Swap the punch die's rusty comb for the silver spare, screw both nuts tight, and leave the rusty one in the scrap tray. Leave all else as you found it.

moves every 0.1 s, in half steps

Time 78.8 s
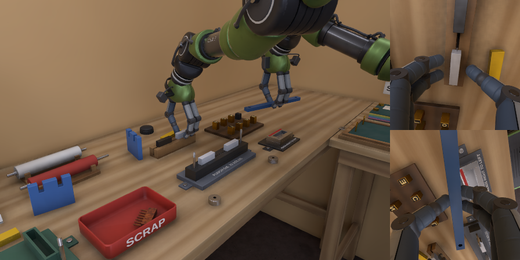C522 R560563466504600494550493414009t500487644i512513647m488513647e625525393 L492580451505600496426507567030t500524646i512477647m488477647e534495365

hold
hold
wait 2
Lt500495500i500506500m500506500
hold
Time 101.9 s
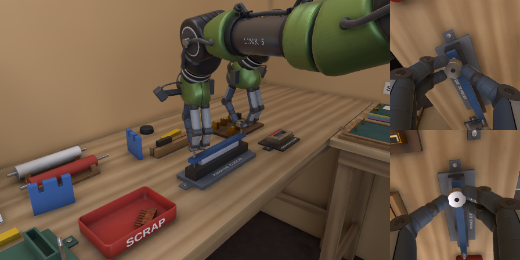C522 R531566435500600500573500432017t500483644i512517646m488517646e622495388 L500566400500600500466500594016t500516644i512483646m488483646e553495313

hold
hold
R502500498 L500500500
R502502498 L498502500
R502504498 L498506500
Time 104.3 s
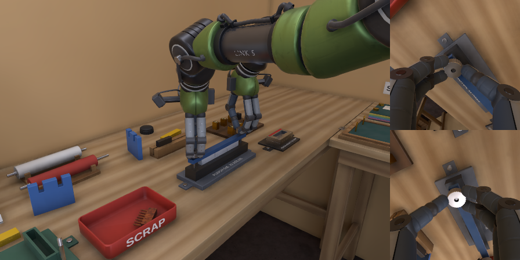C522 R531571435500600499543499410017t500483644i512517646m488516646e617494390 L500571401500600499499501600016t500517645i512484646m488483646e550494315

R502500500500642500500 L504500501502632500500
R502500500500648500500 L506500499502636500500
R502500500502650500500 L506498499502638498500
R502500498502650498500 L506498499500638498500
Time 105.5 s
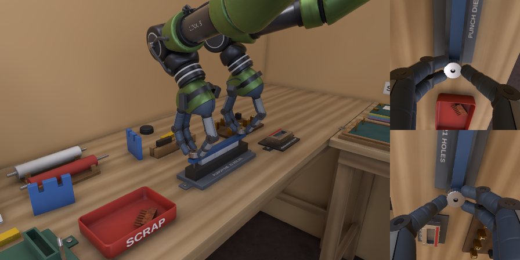C522 R532571434500600502417499556016t500482644i512516645m488515646e588481407 L501571400500600501566501425016t500516645i512484646m488483646e532480345

R500498498496642502500 L499498496498648502500
R500500498498640502500 L500498498498650502500
R498500498498640502500 L498498498500650502500
R498498498498640502500 L498498498500652502500
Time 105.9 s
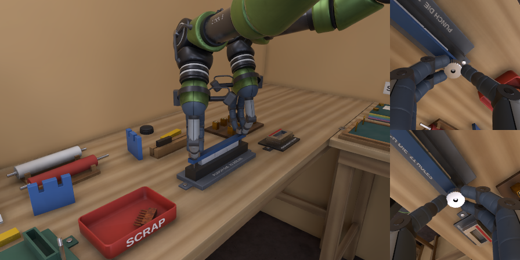C522 R532571434501600501485499599016t500482644i512516645m488515646e597485407 L501571399501600501485501401016t500517645i512484646m488483646e539483344

R498498498499640504500 L498500500501652504500
R498498500501640504500 L498498500501652504500
R498498500501640504500 L498498500502652504500
R498498500501640504500 L498498502502652504500
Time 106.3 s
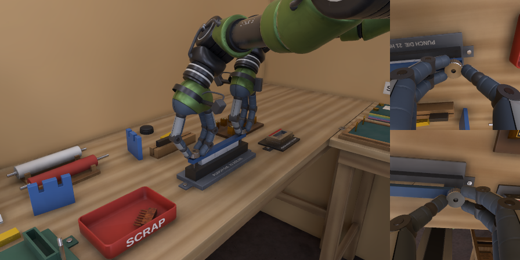C522 R531571434502600501562499579017t500482644i512516645m488515646e610491400 L500571399502600500414502449016t500517645i512485646m488483646e547490332

R498498500501640504500 L498498502502652504500
R500498502501634504500 L500498502502646504500
R500498502501626504500 L500498502504638503500
R500498502500612502500 L501498504504624503500
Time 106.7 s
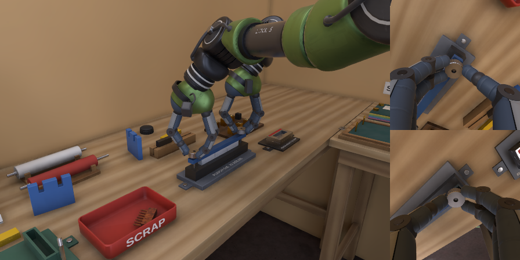C522 R531571434501600500599499510017t500482644i512516645m488515646e620495392 L500571400502600498405502532016t500517645i512485646m488484646e552494319

R500498500502580502500 L499498504504588503500
R500498500t500509497i500494498m500496498
Rt500510497i500493498m500495498 Lt500488496i500507497m500508498
R500498500500504502500
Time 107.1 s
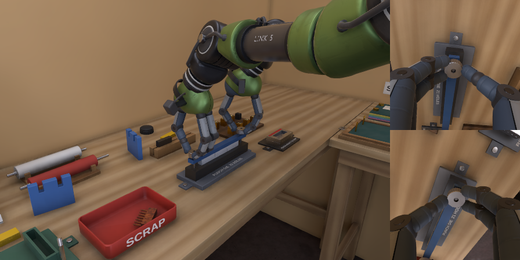C522 R531571434501600500597500476017t500482644i512517646m488516646e622495390 L500571400500600499424500565016t500517645i512484646m488483646e553495315

Rm500494498
Ri500492497 L502498500t500490496i500509497m500510497
Rt500508497i500493497m500495498 L502498500t500492497i500508497m500509497
R502498500500498500500t500503499i500497499m500498499 Lt500497499i500503499m500503499
R502498502500496500500t500499500i500501500m500501500 L504498499500498500500t500501500i500499500m500499500
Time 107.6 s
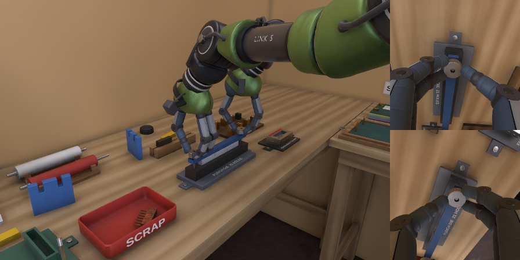C522 R531571434500600500597500475017t500483644i512518646m488516646e622495390 L500571400500600500424500565017t500516645i512483646m488482646e553495315

R502496502500478500500t500498500i500502500m500502500 L504498499500478500500t500502500i500498500m500498500
R500496500500456500500t500497500i500503500m500503500 L504496499500454500500t500503500i500497500m500497500
R502496500500424500500 L504496499500416500500t500503500i500496500m500496500
R502496498500396500500 L502496498500386500500t500505500i500496500m500497500
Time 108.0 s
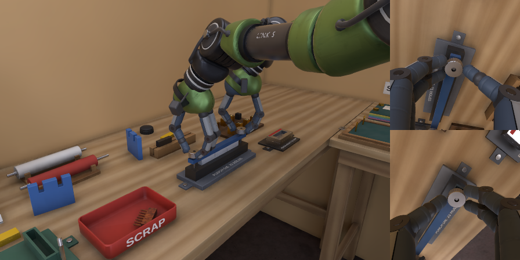C522 R531571434501600500600499497023t500480644i512520646m488520646e621495391 L500570400501600500411501546024t500520645i512480646m488479647e553495317

R502496498500376500500t500499500i500501500m500502500 L500496498500364500500
R499496496500366502500t500499500i500501500 L500496498500354502500t500503500
R500498498500362502500 L500496498498350502500t500501500
R499498496498360500500t500498500i500501500m500501500 L500498498498350500500
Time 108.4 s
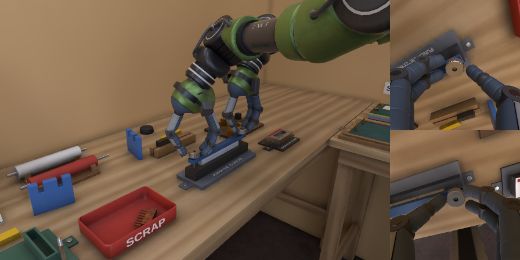C522 R531570434500600501575499567026t500478644i512521646m488521646e613493398 L500570400501600501406501466030t500524645i512477647m488477647e549491328

R502498498498360500500t500498501 L501498496498350500500
R504498498500360498500m500501501 L501498496498350498500
R504498498500362498500 L503496496498350498500
R504498498500362498500i500501500 L504496498498350498500
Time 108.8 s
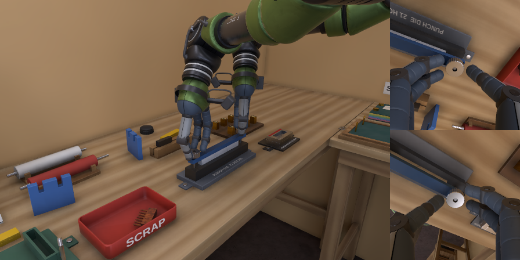C522 R531571434500600501502499600029t500476645i512522646m488522647e600487406 L500570400500600501467501406030t500524645i512477647m488477647e541485342

R504496498500362498500 L506496497498350498500
R504496498500360498500 L504496498500350498500
R504496498500358498500 L504496498500352498500
R502498498500356498500 L504498498500354498500
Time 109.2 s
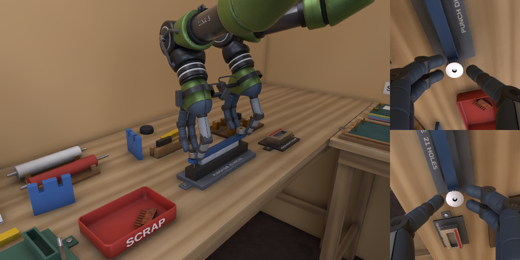C522 R532570434500600500427499569029t500476645i512523646m488523647e590481407 L501570400499600501552501415030t500524645i512477647m488477647e533480346

R502498498500354500500 L502498498500358498500
R502498500500352500500 L502498498500360500500
R504498499502350500500 L502498498500360500500
R504498499502350500500 L504498499500360500500
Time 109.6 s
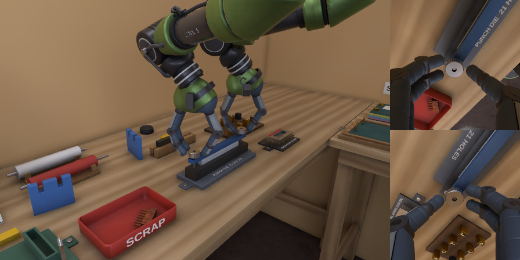C522 R531570434499600499401499489029t500476645i512523646m488523647e589483402 L501570400499600500598501482030t500524645i512477647m488477647e533484338

R502498500502350500500 L504498499502362500500
R502498502502350500500 L504500499502362500500
R502500502502348500500 L502500500502362500500
R502500500502348500500 L500500500502360500500
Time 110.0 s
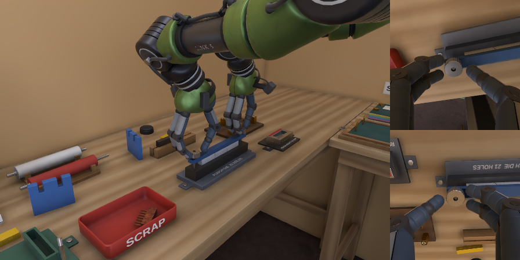C522 R531571435500600499446499416029t500476645i512523646m488523647e601489394 L501570400499600499580501560030t500524645i512477647m488477647e540491326

R500500500502350502500 L500500500502362500500
R500500500502352502500 L500500500500362500500
R500500500502358502500 L500500500500370502500
R500500500501368504500 L500500500500378502500
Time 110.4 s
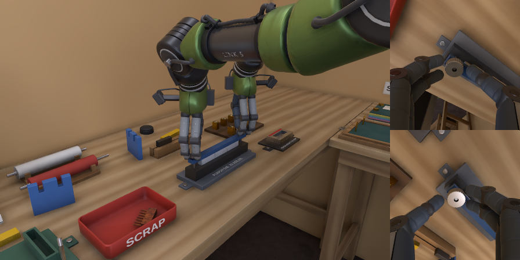C522 R531571435502600499531499405029t500476645i512523646m488523647e615494390 L500571400501600498511501599030t500524645i512477647m488477647e549494316

R498498500501390504500 L500500502502400504500
R498498502501432504500 L500498502502436502500
R498498502502468504500 L502498502502470502500
hold
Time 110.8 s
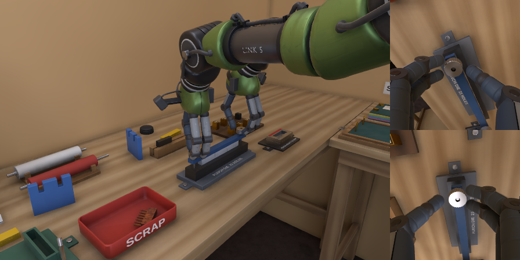C522 R531571435500600500572500431029t500476645i512523646m488523647e620495389 L500570401500600500467500594030t500524645i512477647m488477647e552495314

hold
hold
R504498498t500505500i500496500m500494499 Lt500495500i500505500m500505500
R504498498500502500500 L502500498500502500500
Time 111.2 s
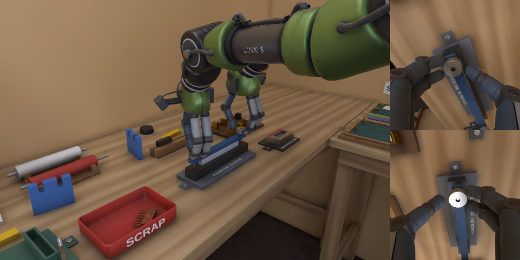C522 R531571435500600500573500431025t500479645i512521646m488520647e621495389 L500571401500600500466500594026t500522645i512479647m488479647e552495313

R504500498500504500500t500505500m500494500 L502500498500504500500t500495500i500505500m500505500
R502500498500512500500t500504500i500496500m500501500 L502500498500510500500t500495500i500505500m500505500
R502500500498530500500i500496501m500501500 L502498498500528500500t500498499i500502499m500502499
R502498500498554498500t500500499 L502498500500550500500t500494497i500505498m500504498
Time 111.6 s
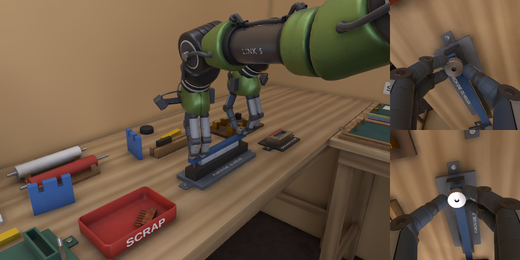C522 R531571435500600500565500424020t500482646i512518647m488520647e621495389 L500571400500600500475500597020t500519645i512482647m488483646e552495313

R502500500498588498500t500505498i500498499m500495499 L502498500500582500500t500490496i500508497m500506497
R502500498500616498500t500509497i500496498m500491498 L502498500500608500500t500492497i500506498m500504499
R502498500502636500500t500512496i500494497m500490497 L502498498500626500500i500507498m500504499
R502498498502646500500t500512496i500492497m500491497 L502498498502634500500t500492498m500505499
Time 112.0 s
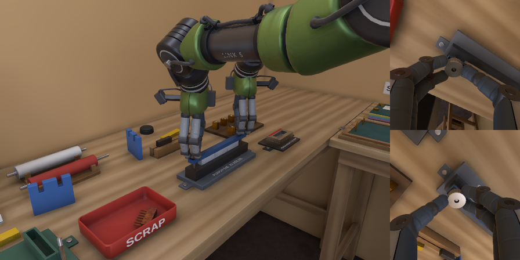C522 R531571435500600499504499400017t500483645i512517646m488517646e613493390 L501571400499600499537501593018t500518645i512483646m488484646e548494317

R502498498502650500500t500512495m500491497 L502496498502638498500
R502496498502650498500 L502496498502638498500t500490497i500508497m500506498
R502496498500650498500 L502498500500638498500t500489496i500509497m500507498
R502496498500650498500 L502498498500638498500i500510497
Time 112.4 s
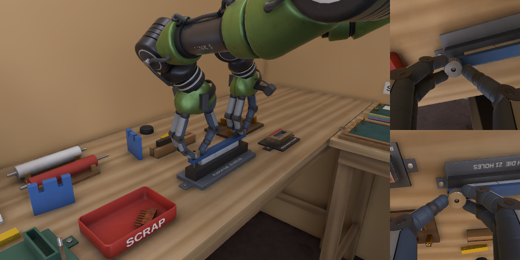C522 R532571435499600500425499434016t500484645i512517646m488517646e598488395 L501571400499600500593501537017t500517645i512483646m488484646e538490328

R502496498498650498500 L502498498500640500500
R499496496498650498500 L502496498500640500500m500508497
R500496498498650498500 L502496498498638500500
R500496498498650500500 L502496498498638500500
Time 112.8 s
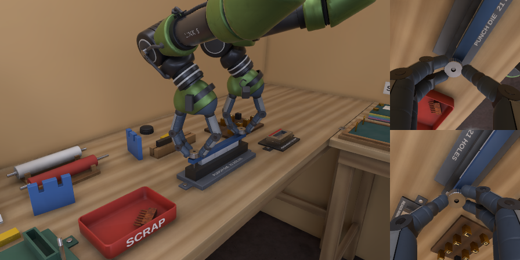C522 R532571434500600501401500516016t500483645i512517646m488517646e588482403 L501571400500600501591501458017t500517645i512483646m488484646e532483340

R500496498498648500500 L500496498498640500500
R500496498498646500500 L500498498498644500500
R498496498498642500500 L500498498498648502500
R498496498498640502500 L500496498498650502500
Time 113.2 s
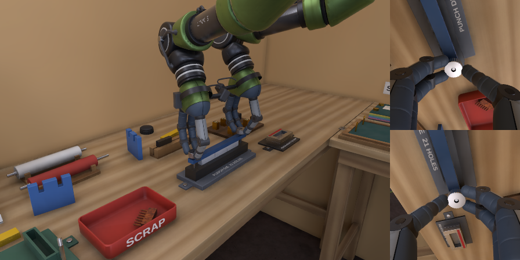C522 R532571434501600501447499585016t500483645i512516646m488517646e590482408 L500571399501600501528501404017t500517645i512483646m488484646e533480347

R498496498498640502500 L500496500500650502500
R498496500499640504500 L500496500501650504500
R498496500499640504500 L500498500501652504500
R498496500499640504500 L500498500501652504500
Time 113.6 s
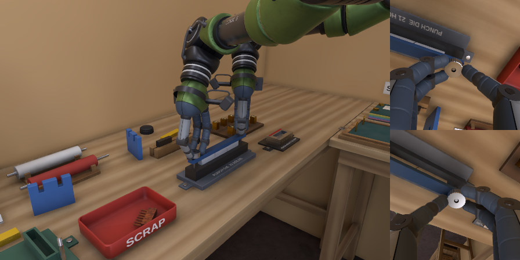C522 R531571434502600501525499597016t500483645i512516646m488517646e602488405 L500571400502600500444501417017t500518645i512483646m488484646e542485341

R498496500499640504500 L500496500501652504500
R500496502501640504500 L500496500501652504500
R500496502501640504500 L500496502502652504500
R500496502501638504500 L502498502502652504500
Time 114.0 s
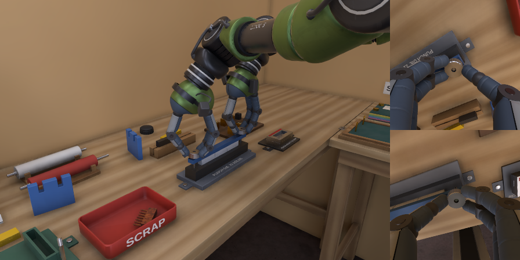C522 R531571434502600500588498547016t500483645i512516646m488517646e614493397 L500571400502600499400502491017t500518645i512483646m488484646e549492327

R500494502501630504500 L502496500504642503500
R502496500502622502500 L502496500504632503500
R500496500502598504500 L500496500504606503500
R500494500502562504500 L500496502504568503500
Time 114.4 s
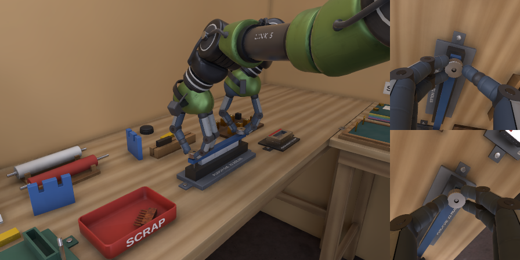C522 R531571434501600499598498482016t500483645i512516646m488517646e621495391 L500571400501600499420502560017t500518645i512484646m488485646e553495316

hold
hold
L500496500t500492497i500505498m500504499
hold
hold
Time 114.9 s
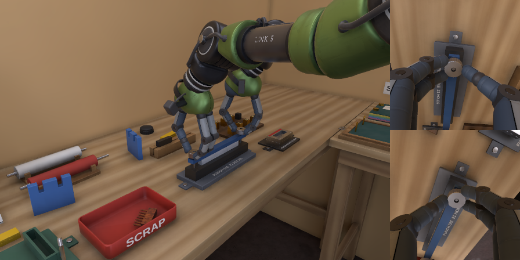C522 R531571434500600500597500475017t500483645i512517646m488517646e622495390 L500571400500600500425500566017t500518645i512483646m488484646e553495314

Li500507497
R500492498 L502496498500500500500
hold
R502492498 L502494498
hold
R502492498t500511496i500491496
Lt500492497m500506497
Rt500509497i500493497m500492497 Li500507498m500506498
Rt500504499i500497499m500497499 Lt500497499i500503499m500502499
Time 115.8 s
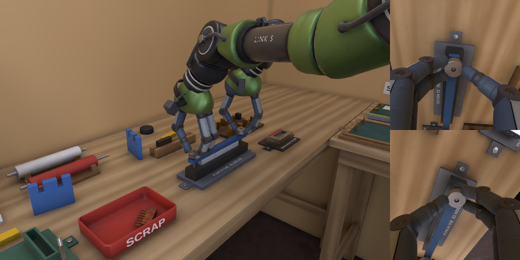C522 R531571434500600500597500475017t500483645i512517646m488517647e622495390 L500571400500600500425500566017t500518645i512483646m488484646e553495314

R500492498500498500500t500499500i500501500m500501500 L502496498500498500500t500501500i500499500m500499500
R500492498500482500500t500498500i500502500m500502500 L502494498500480500500t500502500i500498500m500498500
R502494498500460500500t500497500i500503500m500503500 L500496498500456500500t500503500i500497500m500497500
R502498498500426500500t500496500i500503500m500504500 L501496496500420500500t500503500i500497500m500497500
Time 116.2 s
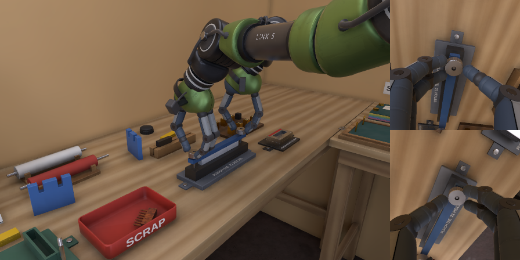C522 R531570434500600500599500484021t500481645i512519646m488519647e622495390 L500570400500600500418500558022t500520645i512481646m488482646e553495315

R504500498500398500500m500503500 L499498496498388500500
R502498498500376500500t500497500i500502500m500502500 L500498498498366500500t500502500i500498500m500497500
R500498498500366502500 L500496500498356502500
R500498498500362502500i500501500 L500496498498352502500m500498500
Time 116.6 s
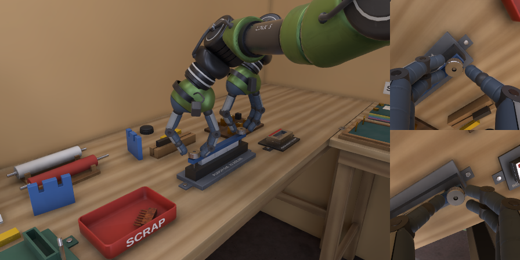C522 R531570434501600501588499548028t500477645i512522646m488522647e616494395 L500570400501600500400501490028t500523645i512478646m488478646e550493325

R502498498498360500500t500499500 L502496498498350502500t500501500
R504496498498360500500 L501498496498348500500
R504496498500360498500 L503498496498348500500
R503498496500362500500 L503498496498350498500
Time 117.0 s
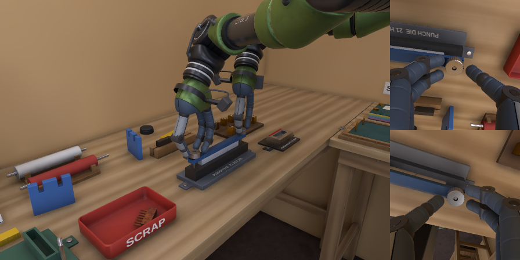C522 R531570434500600501524500597029t500476645i512522646m488523647e604489404 L500570400500600501445501416029t500524645i512478646m488477647e543487339

R504498498500362498500 L505496495498350498500
R504498498500362498500 L505496495500350498500
R502496498500360498500 L503496496500350498500
R504496498500358498500 L504498498500352498500
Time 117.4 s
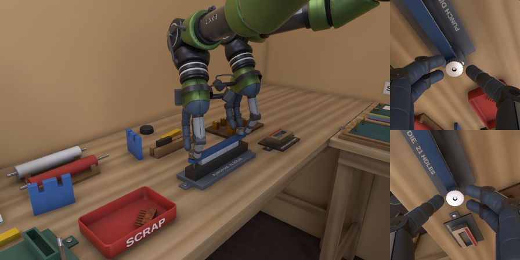C522 R532570434499600500445499584029t500476645i512522646m488523647e592483408 L501570400499600501530501405029t500524645i512478646m488477647e535481346

R504496498500356498500 L504498498500354498500
R502498500500354500500 L504498498500358498500
R502498500502352500500 L502496498500360498500
R502498500502350500500 L502498500500360500500
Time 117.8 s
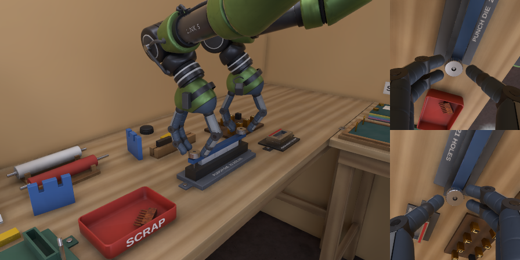C522 R531570434499600500401499513029t500476645i512522646m488523647e588482404 L501570400499600500592501460029t500524645i512478646m488477647e532483341

R504498499502350500500 L502498500500360500500
R502498500502350500500 L504498499500360500500
R502498502502350500500 L504498499502362500500
R502500500502350500500 L502500500502362500500
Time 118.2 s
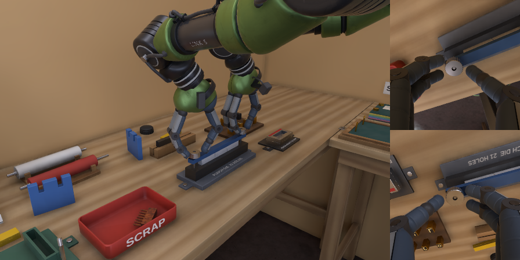C522 R531570434499600499427499431029t500476645i512522646m488523647e597488396 L501570400499600499591501541029t500524645i512478646m488477647e538489329

R502500500502350500500 L502500500502362500500
R502500500502350500500 L500502500502362500500
R500500500502350502500 L502500500502362500500
R500500500502356502500 L500500500500368502500
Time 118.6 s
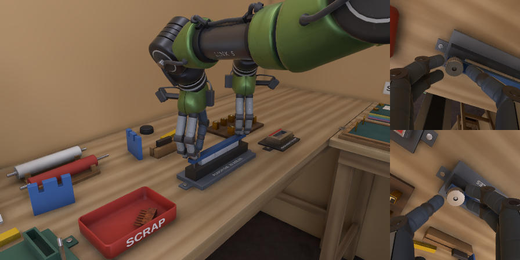C522 R531570434501600499508499400029t500476645i512522646m488523647e612493391 L500570400501600499533501595029t500524645i512478646m488477647e547494318

R500500500501366504500 L500500500500376502500
R498498500501388504500 L500498502500396502500
R498498502501428504500 L502498502502432502500
hold
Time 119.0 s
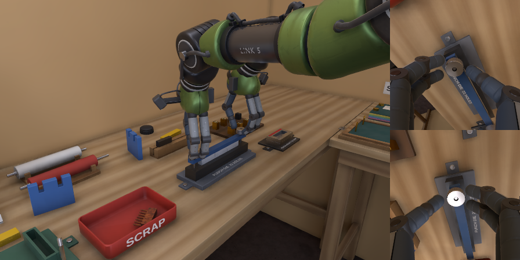C522 R531570435501600500569499428029t500476645i512522646m488523647e620495389 L500570400501600499470501595029t500524645i512478646m488477647e552495314

R502498500500490502500 L502500500
R502498498500498502500
hold
hold
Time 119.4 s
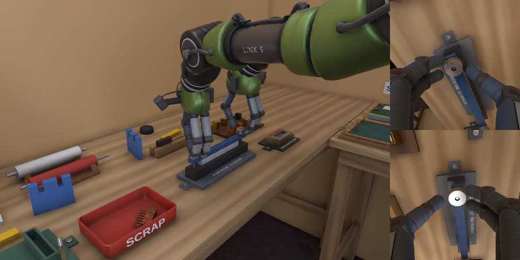C522 R531570435500600500573500431029t500476645i512522646m488523647e621495389 L500570401500600500466500594029t500524645i512478646m488477647e552495313

hold
hold
R502502500
R504504498
L502500500
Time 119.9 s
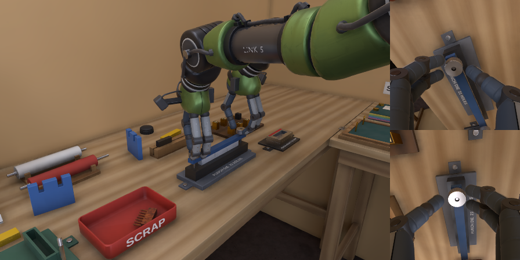C522 R531571435500600500573500431029t500476645i512522646m488523647e621495389 L500570401500600500466500594029t500524645i512478646m488477647e552495313

hold
hold
hold
Rt500504500i500495500m500494499 Lt500496500i500505500m500505500
R500500500500502500500
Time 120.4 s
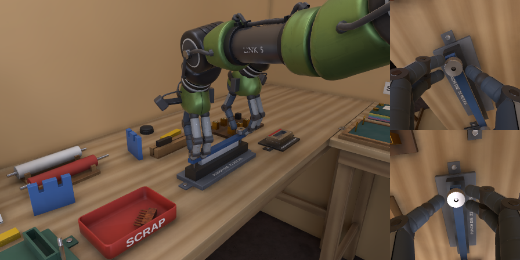C522 R531571434500600500573500431025t500478645i512520647m488520647e621495389 L500571401500600500466500594025t500522645i512480647m488479647e552495314

R500498500500504500500t500504500i500495500m500495500 L500498498500504500500i500505500m500505500
R500498500500510500500t500504500i500495500m500496500 L500498498500510500500t500496500i500501500m500505500
R502498500500530500500t500504500m500501500 L502500498500528500500i500499500
R502500500500554500500t500502499i500498499m500498499 L502500500502550500500t500501500i500501500m500501500
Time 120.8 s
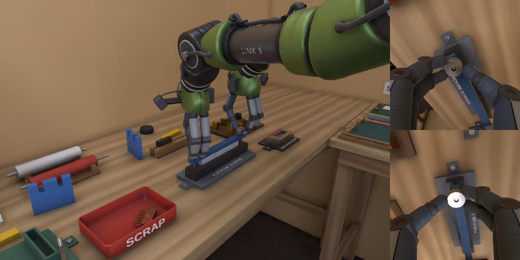C522 R531571435500600500565500424019t500482645i512517647m488519647e621495389 L500571400500600499475501597020t500519645i512481647m488483647e552495314

R502500500500588500500t500506498i500495498m500493498 L504500498500582500500t500496498i500505498m500504498
R502500498500616498500t500511495i500492496m500489496 L502498498500608500500t500491496i500509497m500507497
R502498500500636500500i500492497 L502498500502626500500t500488496i500510497m500509497
R502498500502646500500t500512496m500490497 L502498500502634500500t500490497i500507498m500506498
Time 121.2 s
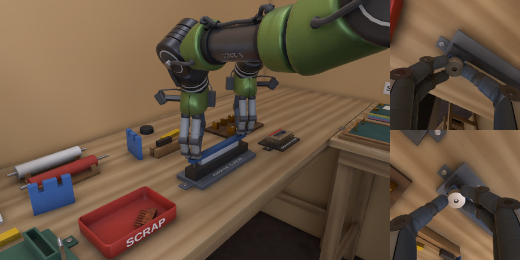C522 R532571435500600499503499400017t500483644i512515646m488517646e613493390 L501571400500600499536501593017t500518644i512483646m488485646e548494317

R504498499502648500500i500492498 L502496500502638500500t500489496i500508497m500507497
R504498498500650498500 L502496500502640498500t500490496m500508497
R502498498500650498500 L502496500500640498500i500509497
R502498498500650498500 L502496500500638498500
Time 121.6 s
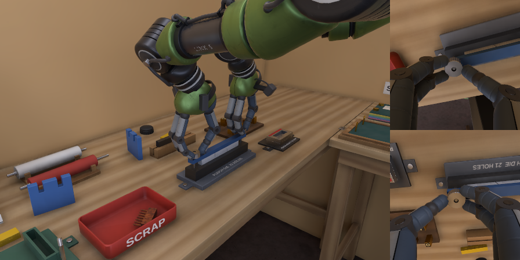C522 R532571434499600500425499434016t500483645i512515646m488517646e598488395 L501571400499600500593501537017t500517644i512483646m488485646e538490328

R502498498500650498500 L502496500500638500500
R502498498498650500500 L502496500500638498500
R502498498498650500500 L502496498498640500500
R502498498498650500500 L502496500498640500500
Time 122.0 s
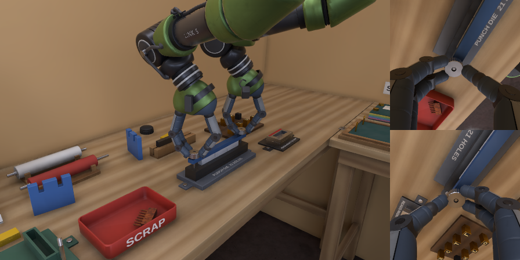C522 R532571434500600501401499516016t500482645i512515646m488516646e588482403 L501571400500600501591501458017t500517644i512483646m488485646e532483340

R502498498496648501500 L502496500498642500500
R502498498496646502500 L502496498498644500500
R502496498496642502500 L502496498498648502500
R502498498498640502500 L502496498498650502500
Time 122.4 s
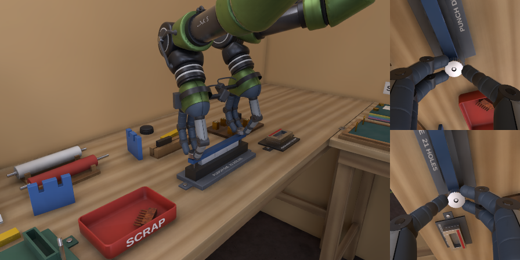C522 R531571434500600501447499584017t500482645i512515646m488516646e591482407 L500571400501600501528501404017t500518644i512483646m488485646e534480347

R500498498498640502500 L502496500499650504500
R500498498498640502500 L502496498499650504500
R500496498498640502500 L502496500499650504500
R500496498499640504500 L502496500500652502500
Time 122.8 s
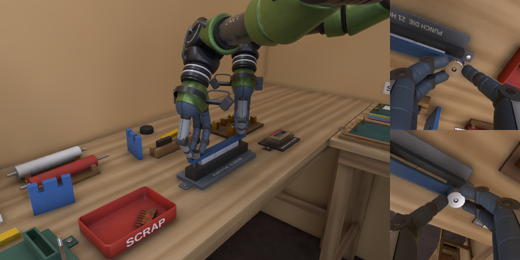C522 R531571434502600501525499597017t500482645i512515646m488516646e602488405 L500571400501600500444501417017t500518644i512484646m488485646e542485341

R500498500499642504500 L502496500500652502500
R500498500501642504500 L502496498501652504500
R502496500501640504500 L502496500502652504500
R502496500501638504500 L502496500502650504500
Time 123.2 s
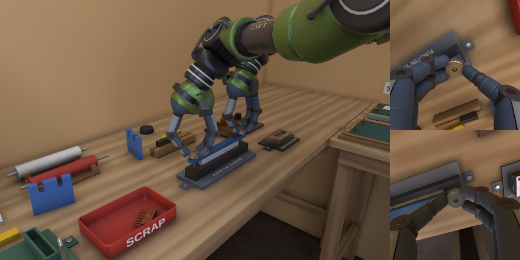C522 R531571434502600500588498548017t500482645i512515646m488516646e614493397 L500571400502600499400502491017t500518644i512484646m488485646e549492327

R502496500501632504500 L502496500502642504500
R502498500502622504500 L502496500502632504500
R500496500502598504500 L500496500504606503500
R500496500502560504500 L498496500504566503500
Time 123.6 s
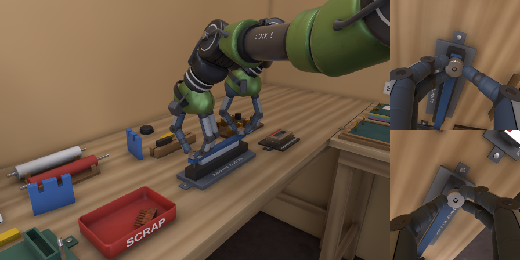C522 R531571434502600499598498482016t500482645i512515646m488516646e621495391 L500571400501600499420502560017t500518644i512484646m488485646e553495316

R500496498501528504500 L498494500504530503500
hold
hold
hold
Rt500507497i500496498m500495498 L500496498t500494499i500505499m500504499
